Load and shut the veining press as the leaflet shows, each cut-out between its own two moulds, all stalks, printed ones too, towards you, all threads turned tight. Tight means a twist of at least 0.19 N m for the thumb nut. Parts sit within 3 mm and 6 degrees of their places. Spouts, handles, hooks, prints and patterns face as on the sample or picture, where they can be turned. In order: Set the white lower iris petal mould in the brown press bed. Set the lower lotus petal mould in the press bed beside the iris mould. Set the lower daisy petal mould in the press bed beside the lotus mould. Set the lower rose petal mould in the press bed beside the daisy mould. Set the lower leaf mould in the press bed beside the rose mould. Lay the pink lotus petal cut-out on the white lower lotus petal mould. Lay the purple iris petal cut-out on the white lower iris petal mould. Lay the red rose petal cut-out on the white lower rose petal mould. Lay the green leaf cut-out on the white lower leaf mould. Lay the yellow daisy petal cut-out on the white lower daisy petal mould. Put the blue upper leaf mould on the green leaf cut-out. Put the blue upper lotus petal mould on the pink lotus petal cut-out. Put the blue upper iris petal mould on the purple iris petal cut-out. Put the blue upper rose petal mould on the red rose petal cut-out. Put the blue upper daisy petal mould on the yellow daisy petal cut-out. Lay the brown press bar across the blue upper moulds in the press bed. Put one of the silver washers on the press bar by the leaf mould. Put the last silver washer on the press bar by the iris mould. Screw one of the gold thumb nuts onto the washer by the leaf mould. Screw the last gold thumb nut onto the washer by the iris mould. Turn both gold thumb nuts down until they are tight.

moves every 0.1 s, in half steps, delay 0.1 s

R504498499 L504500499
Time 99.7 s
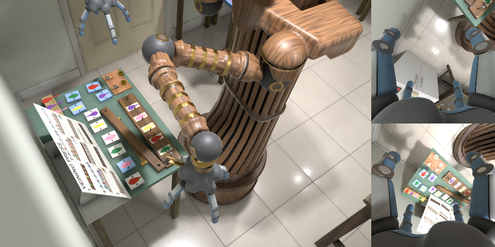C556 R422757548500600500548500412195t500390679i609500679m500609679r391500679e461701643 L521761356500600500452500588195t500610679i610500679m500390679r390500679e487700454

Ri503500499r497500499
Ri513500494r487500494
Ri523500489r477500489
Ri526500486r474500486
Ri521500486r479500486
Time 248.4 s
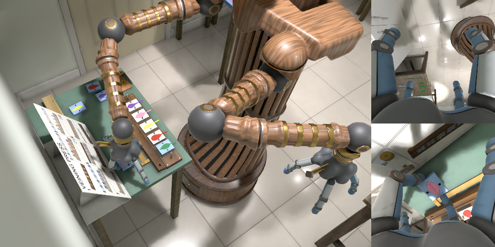C556 R450836421495600505571500571066t500458679i640500663m500543679r362500665e436735515 L625761367500600500405500532195t500610679i610500679m500390679r390500679e524696381

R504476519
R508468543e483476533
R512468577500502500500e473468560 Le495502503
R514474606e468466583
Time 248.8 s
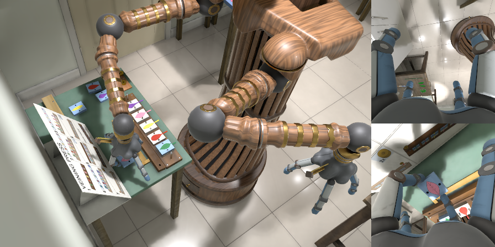C556 R451831427495600505571500570065t500458679i637500665m500543679r363500666e432729524 L625761367500600500405500532195t500610679i610500679m500390679r390500679e524695381

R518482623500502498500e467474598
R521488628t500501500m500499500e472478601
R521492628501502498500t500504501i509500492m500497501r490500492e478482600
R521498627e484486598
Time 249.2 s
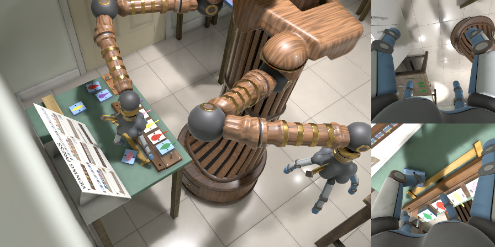C556 R455828453495600504572501569061t500460678i637500665m500541678r363500666e426723546 L625761368500600500405500532195t500610679i610500679m500390679r390500679e524696381

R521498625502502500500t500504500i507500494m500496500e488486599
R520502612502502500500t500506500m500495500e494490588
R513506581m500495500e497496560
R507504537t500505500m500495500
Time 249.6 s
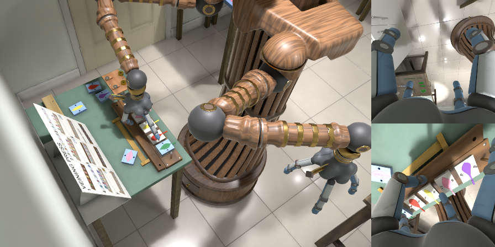C556 R460828478495600504573501568049t500467679i646500657m500536679r356500660e425720565 L626761368500600500405500532195t500610679i610500679m500390679r390500679e524696381

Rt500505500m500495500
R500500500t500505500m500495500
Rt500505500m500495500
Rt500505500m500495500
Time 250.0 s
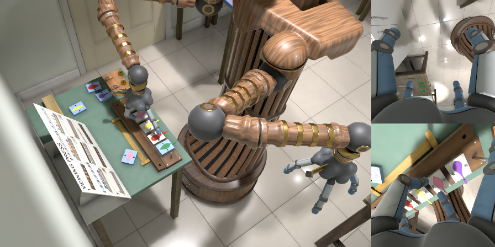C556 R460828480495600505573500568037t500473679i646500657m500530679r356500659e425720566 L625761367500600500405500532195t500610679i610500679m500390679r390500679e524696381

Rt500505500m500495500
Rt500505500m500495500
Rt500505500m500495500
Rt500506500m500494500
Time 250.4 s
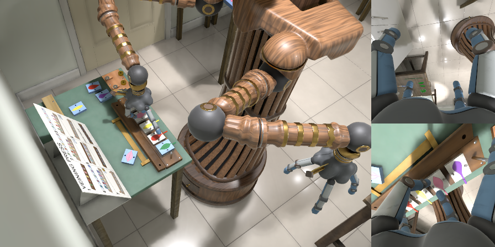C556 R460828480495600505573500568025t500479679i646500657m500524679r356500659e425720566 L626761367500600500405500532195t500610679i610500679m500390679r390500679e524696381

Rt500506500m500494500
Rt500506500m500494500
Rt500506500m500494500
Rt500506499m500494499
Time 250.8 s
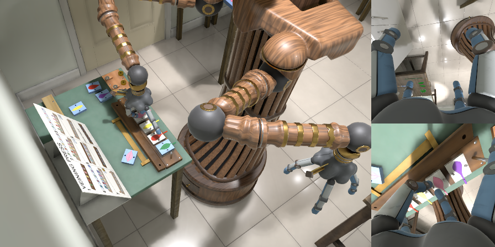C556 R460828480495600505573500568011t500487679i646500657m500518679r356500659e425720566 L625761367500600500405500532195t500610679i610500679m500390679r390500679e524696381

Rt500506499m500494499
R500500500t500494500m500502500r497500497
R500500492498498499500t500486500m500509500
R498498482498494499500t500482500m500515500
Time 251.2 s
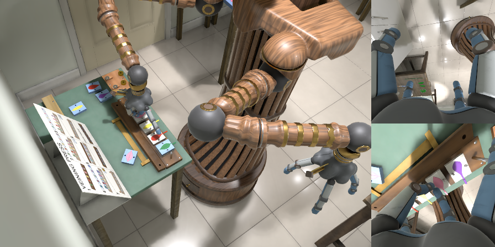C556 R460828479495600505573500569007t500488679i646500657m500514679r356500659e425721565 L626761367500600500405500532195t500610679i610500679m500390679r390500679e524696381

R497498470500492498500t500482500m500517500
R495498460499490496500t500482500m500518500
R493500450497488495500t500483500m500519500
R490500441495486495500t500485500m500517500
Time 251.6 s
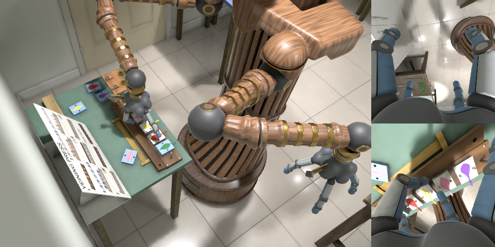C556 R458828472498600504568499573050t500464679i646500657m500534678r356500660e425723560 L626761367500600500405500532195t500610679i610500679m500390679r390500679e524696381

R491500432497484495500e502516454
R489500427496482493500e504516448
R489502425496482493500e507522443
R489504425497482495500e509526442
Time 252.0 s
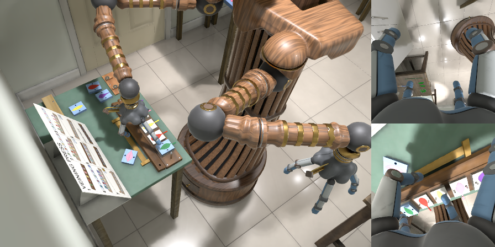C556 R456829456503600502558497581076t500452679i646500657m500548678r356500660e425727548 L625761367500600500405500532195t500610679i610500679m500390679r390500679e524695380

R489504427495482495500e510530444
R488504431494484493500e509528449
R490508441497486495500e512522452
R493512452497488497500
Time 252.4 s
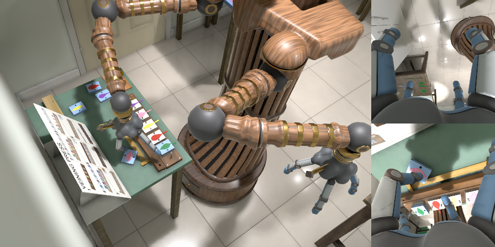C556 R453830440508600500547496588076t500452679i646500657m500548678r356500660e428732537 L626761367500600500405500532195t500610679i610500679m500390679r390500679e524696381

R493510463497492497500
R496512472498494499500
R498514482498494499500
R499512488
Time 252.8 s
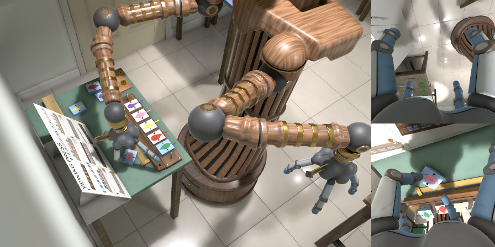C556 R452833431511599500541495591076t500452679i646500657m500548678r356500660e430736531 L625761367500600500405500532195t500610679i610500679m500390679r390500679e524696381

hold
hold
hold
R500510502
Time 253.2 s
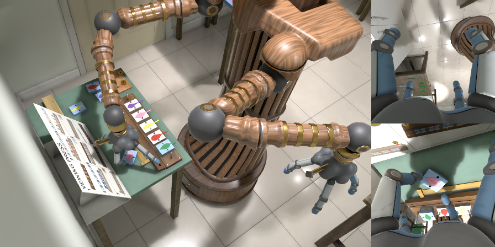C556 R452834430511599500540496592076t500452679i646500657m500548678r356500660e430737530 L625761367500600500405500532195t500610679i610500679m500390679r390500679e524696381

R499520502
R500526502e505510487
R500524502e505510487
R502520501500498500500e504518493
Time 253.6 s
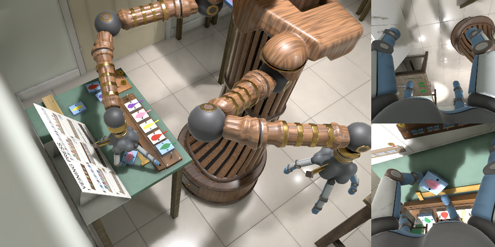C556 R452839430511599500540496592076t500452679i646500657m500548678r356500660e430739529 L625761367500600500405500532195t500610679i610500679m500390679r390500679e524695381

R501516504e503516495
Re503508493
hold
hold
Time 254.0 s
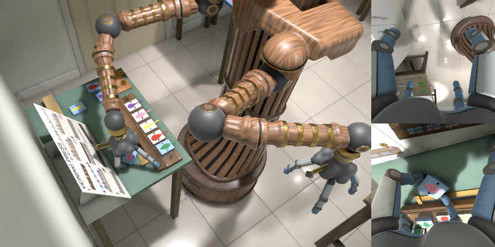C556 R452842430511599500539495592076t500452679i646500657m500548678r356500660e431741529 L625761367500600500405500532195t500610679i610500679m500390679r390500679e524696381

Rt500505500m500496500r498500498
hold
Rt500505500m500496500
Rt500505500m500496500
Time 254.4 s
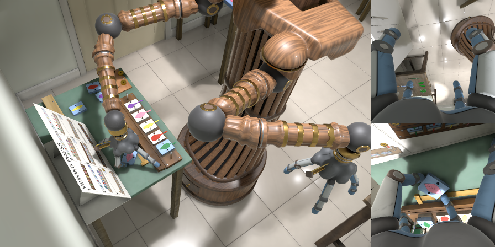C556 R452842430511599500539495592067t500457679i646500657m500544679r357500661e431741529 L625761367500600500405500532195t500610679i610500679m500390679r390500679e524696381

Rt500505500m500496500
Rt500501499i498500501m500497499r498500498
R503492503i495500504r499500499
R503478503i494500505r501500500
R500470502t500503499i497500503
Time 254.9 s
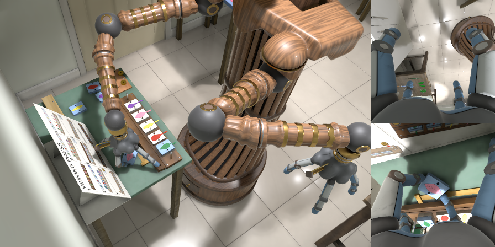C556 R452840430511599500539495592066t500457679i642500661m500543678r360500663e430740529 L625761367500600500405500532195t500610679i610500679m500390679r390500679e524696381

R500468502i496500503r499500499
R500476502
R500488502
Rt500502500i499500501r497500497
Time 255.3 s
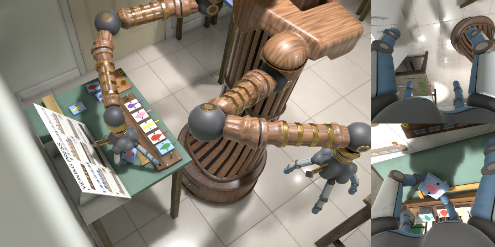C556 R452835430511599500539496592066t500458678i638500664m500544679r362500665e430738530 L626761367500600500405500532195t500610679i610500679m500390679r390500679e524696381

hold
hold
R504480509500502500500e499486502
R509460521500506500500e494472512
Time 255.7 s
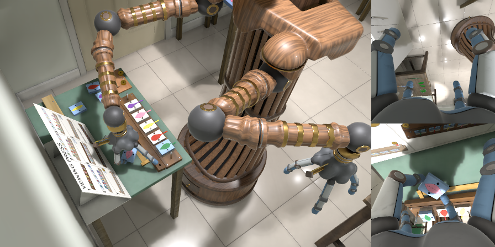C556 R452834431511599500540495592066t500458679i637500664m500544679r365500667e430736530 L625761367500600500405500532195t500610679i610500679m500390679r390500679e524696381

R519446547499518502500
R534446574499528502500
R539454600499538502500e479458589
R539466616500548502500e483460596
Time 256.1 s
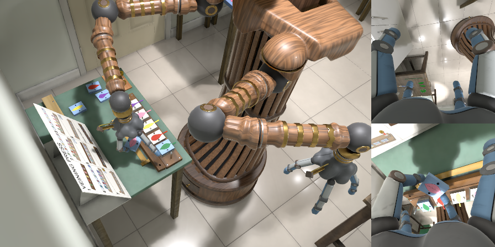C556 R458823445508600497557498582066t500458679i637500665m500544679r365500667e426727545 L625761367500600500405500532195t500610679i610500679m500390679r390500679e524696381

R535480623500556502500e487468604
R525490626500558502500e494472606
R508502623500552502500e498482609
R494516618502542501500e502496606
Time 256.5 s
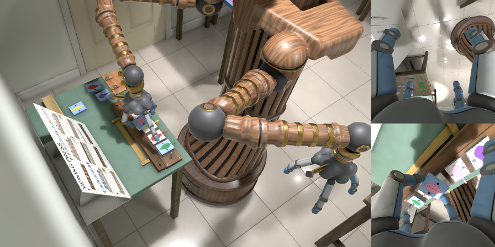C556 R463821471503600493585501552066t500458679i637500665m500544679r365500667e425720569 L626761368500600500405500532195t500610679i610500679m500390679r390500679e524696381

R486530589502524500500e504508579
R484544555
R490540527
R496526509
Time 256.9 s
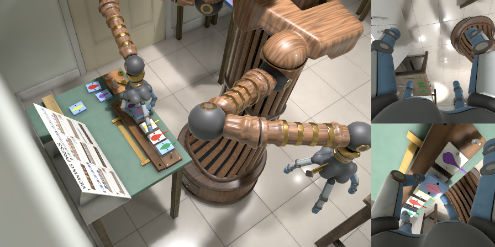C556 R460829485503600494590500543066t500458679i637500665m500544679r365500667e425723582 L625761368500600500405500532195t500610679i610500679m500390679r390500679e524696381

R500512502
hold
R502498501
hold
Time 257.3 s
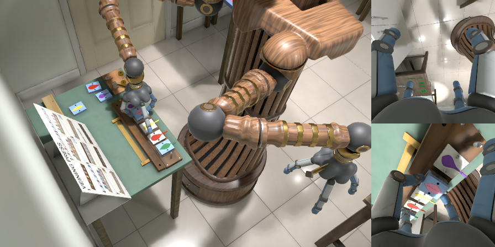C556 R460831485503600494590500543066t500458679i637500665m500544679r365500667e425725581 L626761368500600500405500532195t500610679i610500679m500390679r390500679e524696381

hold
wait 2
R500502502
R500506502
R502510501
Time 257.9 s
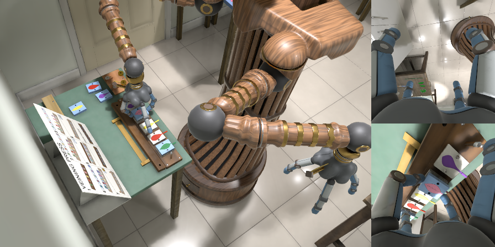C556 R460831485503600494590500543066t500458679i637500665m500544679r365500667e425725581 L625761368500600500405500532195t500610679i610500679m500390679r390500679e524696381

R502512501
R500510502
hold
hold
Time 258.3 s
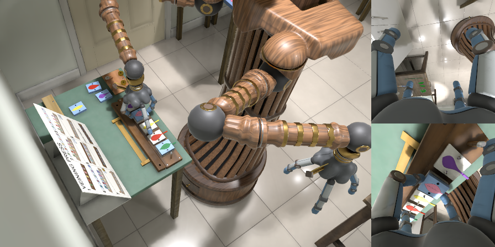C556 R460833485503600494590500543066t500458679i637500665m500544679r365500667e425727581 L625761368500600500405500532195t500610679i610500679m500390679r390500679e524696381

hold
Rt500501500m500498500r497500498
Rt500499500m500499500r499500500
Rm500501500
Rt500498500m500502500
Rt500498500m500503500r502500502
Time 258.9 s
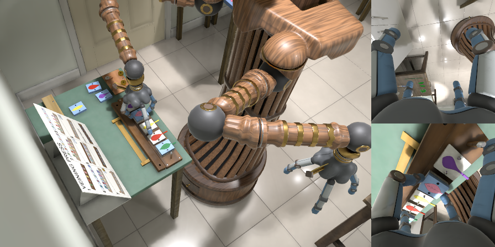C556 R460833485503600494590500543068t500457679i637500665m500545679r365500667e425727581 L625761367500600500405500532195t500610679i610500679m500390679r390500679e524696381

Rt500496500i501500499m500504500r501500501
Rt500496500i505500496m500502500r494500495
Ri507500495r491500493
Ri506500495r491500492
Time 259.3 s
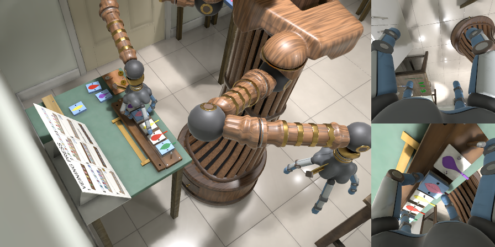C556 R460833485503600494590500543076t500453679i640500662m500548679r363500665e425727581 L625761368500600500405500532195t500610679i610500679m500390679r390500679e524696381

Ri504500497r494500495
R500490502r496500497
R497476503
R473470508
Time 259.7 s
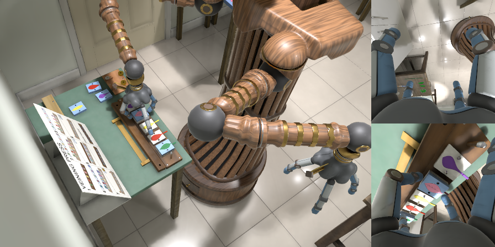C556 R460832485503600494590500543076t500452679i646500658m500548679r355500658e425725581 L625761367500600500405500532195t500610679i610500679m500390679r390500679e524696381

R437476519502498501500r499500498e506474527
R406484530e509476541
R392490537502496501500r496500497e511484547
R390496548502496501500r497500497e512492551
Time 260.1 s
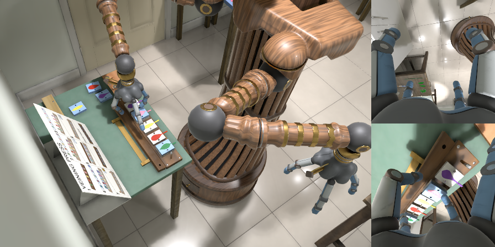C556 R445827489502600495590500544076t500452679i646500658m500548679r358500661e427720590 L626761367500600500405500532195t500610679i610500679m500390679r390500679e524696381

R392498558503496503500r496500496e513492546
R401502568503496503500r499500499e514498552
R409506576505496503500r499500499e516502550
R423514577e515506546
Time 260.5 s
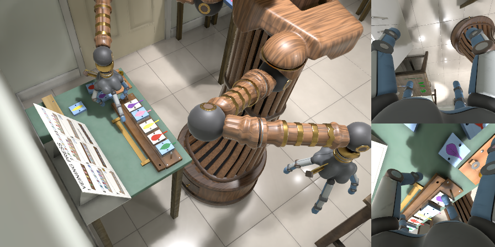C556 R422828502502600498588500548077t500452679i646500658m500548679r354500658e431719602 L625761368500600500405500532195t500610679i610500679m500390679r390500679e524696381

R444520570503498503500e513510540
R466524555e511508528
R483528533
R493520514502500501500
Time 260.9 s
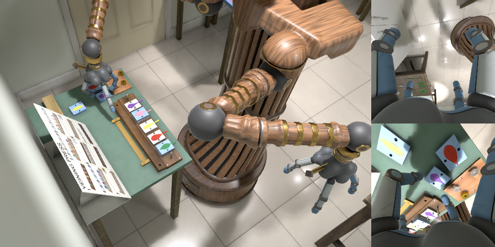C556 R411833516501600499587500549077t500452679i646500658m500548679r354500657e433721610 L625761368500600500405500532195t500610679i610500679m500390679r390500679e524696381

R499508504
hold
hold
hold
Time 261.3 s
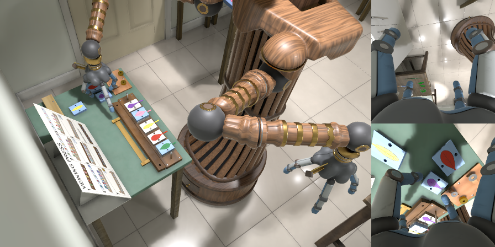C556 R410835517500600500587500549077t500452679i646500658m500548679r354500657e433722609 L625761368500600500405500532195t500610679i610500679m500390679r390500679e524696381

hold
hold
R502500500
hold
R502498500
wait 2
R505514503
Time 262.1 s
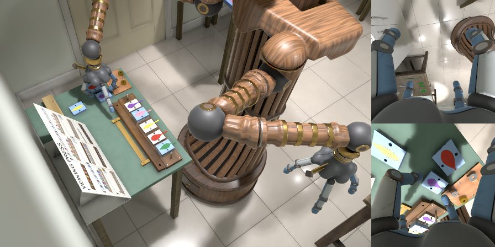C556 R410835517500600500587500549077t500452679i646500658m500548679r354500657e433722609 L625761368500600500405500532195t500610679i610500679m500390679r390500679e524696381

R507528504
R507528503
R502520501
R500512502
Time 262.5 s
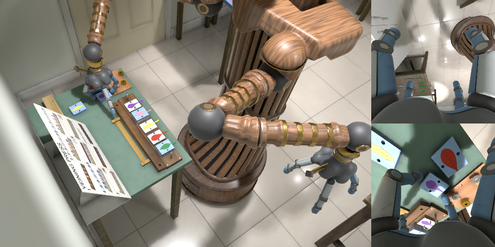C556 R411840517500600500587500549077t500452679i646500658m500548679r354500657e433726609 L625761368500600500405500532195t500610679i610500679m500390679r390500679e524696381

R500506500
R500504498
R500506498
R500504498
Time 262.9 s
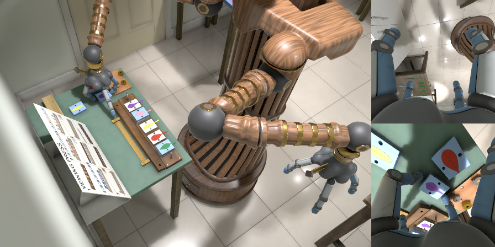C556 R410842517500600500587500549077t500452679i646500658m500548679r354500657e432727608 L625761368500600500405500532195t500610679i610500679m500390679r390500679e524696381

R500500500
hold
hold
Rt500504500m500497500
Rt500506500m500495500
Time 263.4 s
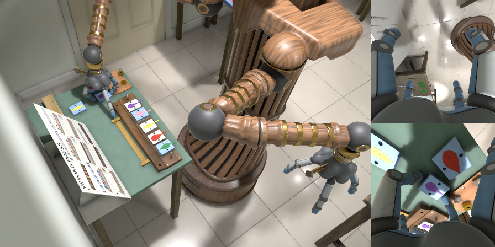C556 R410842517500600500587500549075t500453679i646500658m500547679r354500657e432727608 L625761368500600500405500532195t500610679i610500679m500390679r390500679e524696381

Rt500506500m500495500
Rt500506500m500495500
Rt500506500m500495500
Rt500503499i499500501m500496499r502500502
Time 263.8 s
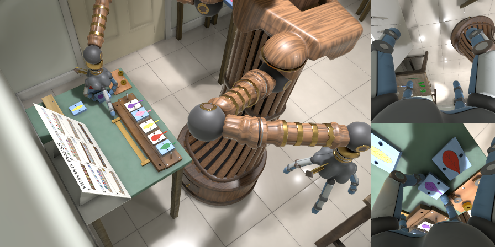C556 R410842517500600500587500549065t500459680i646500658m500544680r354500657e432727608 L625761368500600500405500532195t500610679i610500679m500390679r390500679e524696381

R502496501i497500502r505500504
R502486501i496500503r506500505
R500474500i497500503r506500505e499482496
R500468500i495500504
R502472501
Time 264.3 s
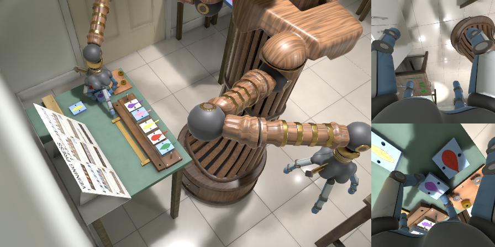C556 R410839516500600500587500549065t500459679i642500661m500543679r361500663e433724609 L625761368500600500405500532195t500610679i610500679m500390679r390500679e524695381

R502484501r502500502
hold
hold
Ri499500501r500500499
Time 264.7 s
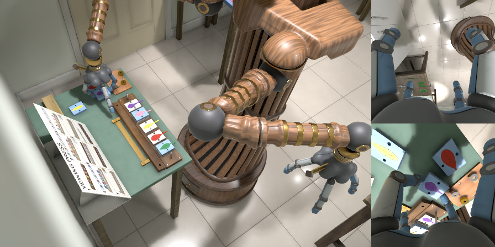C556 R410836516500600500587500549065t500459679i638500664m500543679r362500665e433723609 L625761368500600500405500532195t500610679i610500679m500390679r390500679e524696381

R502494501
R504478501r501500500
R508458498
R523436493e504462501
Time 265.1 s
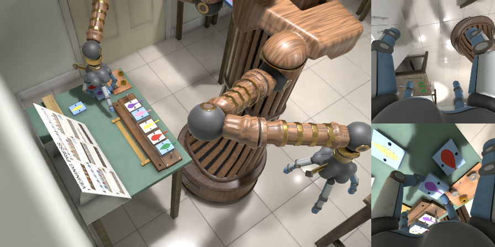C556 R410833516500600500587500549065t500459679i637500665m500543679r363500665e434720610 L625761368500600500405500532195t500610679i610500679m500390679r390500679e524696381

R542422484e505450497
R567428472e503450485
R592446462500500500500e497466476
R607470455e489478461
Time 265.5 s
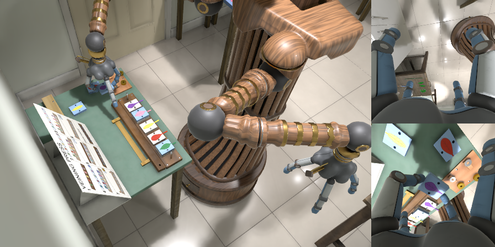C556 R422818512499600500587501549065t500459679i637500665m500543679r364500665e434710608 L625761368500600500405500532195t500610679i610500679m500390679r390500679e524696381

R610494454500502498500e482494451
R603522458e477518446
R588542463e476532440
R560554476
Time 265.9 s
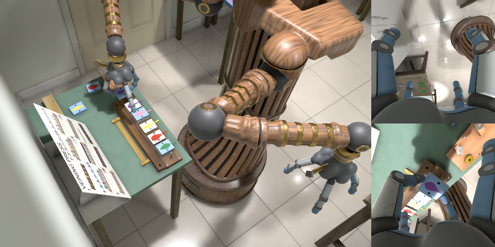C556 R444819502499600500588501548065t500459679i637500665m500543679r364500665e430711596 L626761368500600500405500532195t500610679i610500679m500390679r390500679e524696381

R532556488
R512542499
R505526503
R500510502
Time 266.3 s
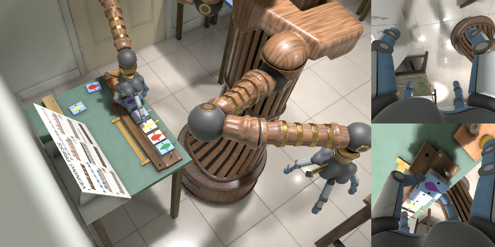C556 R450830499500600500588500548065t500459679i637500665m500543679r364500665e428718592 L625761367500600500405500532195t500610679i610500679m500390679r390500679e524696381

hold
hold
hold
hold
R500502502500502500500
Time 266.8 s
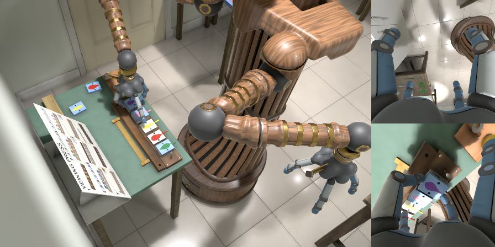C556 R450830499500600500588500548065t500459679i637500665m500543679r364500665e428719592 L625761368500600500405500532195t500610679i610500679m500390679r390500679e524696381

R501506504
R502512501
R502512501
R500508502
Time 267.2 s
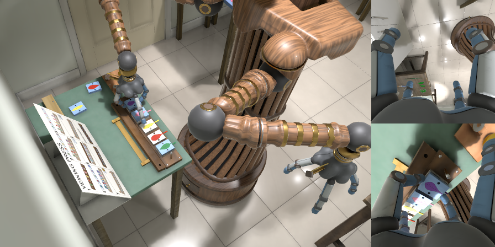C556 R450833499500600500588500547065t500459679i637500665m500543679r364500665e428721592 L625761368500600500405500532195t500610679i610500679m500390679r390500679e524696381

hold
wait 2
R502500501t500501499m500498499
Rt500499500m500499500
Rm500501500
